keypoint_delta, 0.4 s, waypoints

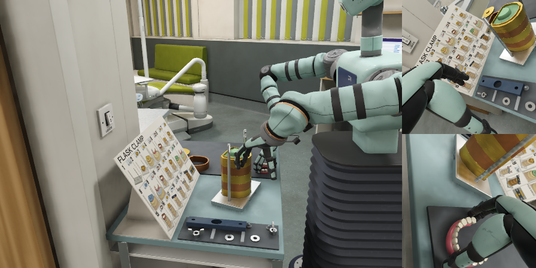R 253 614 1199, 0 100 0, -87 0 -49, 76, tips 13 -5 105, 18 84 105, 3 84 105. L 127 377 729, -1 100 1, 71 1 -70, 81, tips 13 10 103, 18 -89 104, 3 -90 105. Base. Camera 1396, -1 35 94, 100 4 0

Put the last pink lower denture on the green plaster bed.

R499500500489499492516501509t500508500i500491500m500491500 L499500500503499499503501500 B500499500
